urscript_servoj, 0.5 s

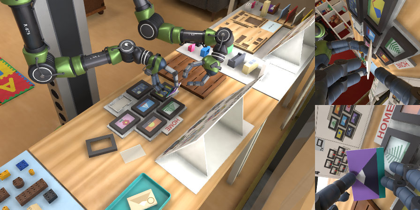R joints -54 -8 108 -71 -42 -125, 482 83 114, 72 4 -69, -63 -36 -68, 41, tips 0 -25 145, 12 40 147, -12 27 148. L joints 15 18 83 -137 101 32, 515 162 126, -43 -83 -37, 70 -4 -72, 19, tips 0 19 145, 12 -18 147, -12 -17 147. Torso joints 592. Base. Camera 924 -625 839, -41 57 -71, 79 61 4
servoj([-0.9473, -0.1326, 1.8766, -1.2380, -0.7294, -2.1742]) # right
rq_move(171) # right
set_thumb([0.000, -0.025, 0.145]) # right
set_index([0.012, 0.040, 0.147]) # right
set_middle([-0.012, 0.027, 0.148]) # right
servoj([0.2617, 0.3164, 1.4510, -2.3924, 1.7677, 0.5587]) # left
rq_move(216) # left
set_thumb([0.000, 0.019, 0.145]) # left
set_index([0.012, -0.018, 0.147]) # left
set_middle([-0.012, -0.017, 0.147]) # left
set_torso([0.592])
set_base([0.000, 0.000, 0.0000])

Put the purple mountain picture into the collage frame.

servoj([-0.9422, -0.1829, 2.0351, -0.9213, -0.9998, -2.3278]) # right
rq_move(201) # right
set_thumb([0.000, -0.010, 0.140]) # right
set_middle([-0.012, 0.001, 0.139]) # right
servoj([0.2889, 0.3538, 1.4181, -2.3898, 1.7897, 0.5433]) # left
set_base([0.000, 0.000, 0.0002])
